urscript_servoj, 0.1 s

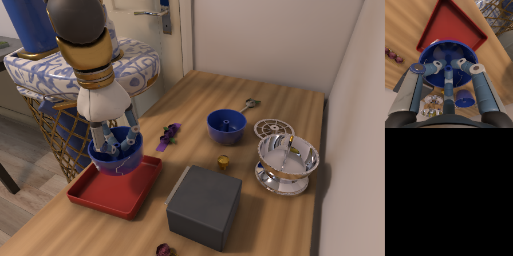R joints 56 27 14 122 -11 33 -136, 336 -262 921, 0 1 -100, -22 98 1, 9, tips 0 -14 146, 11 6 146, -10 5 146. Torso joints 582. Base. Camera 643 -525 1256, -35 70 -62, 90 43 -3
servoj([0.9747, 0.4684, 0.2463, 2.1296, -0.1953, 0.5748, -2.3806])
rq_move(239)
set_thumb([0.000, -0.014, 0.146])
set_index([0.011, 0.006, 0.146])
set_middle([-0.010, 0.005, 0.146])
set_torso([0.582])
set_base([0.000, 0.000, 0.0000])

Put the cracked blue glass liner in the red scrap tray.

servoj([0.9932, 0.5220, 0.2148, 2.1518, -0.2145, 0.4980, -2.3733])
rq_move(255)
set_thumb([0.000, 0.003, 0.136])
set_index([-0.010, -0.008, 0.132])
set_middle([0.010, -0.007, 0.132])
set_base([0.000, 0.000, -0.0001])
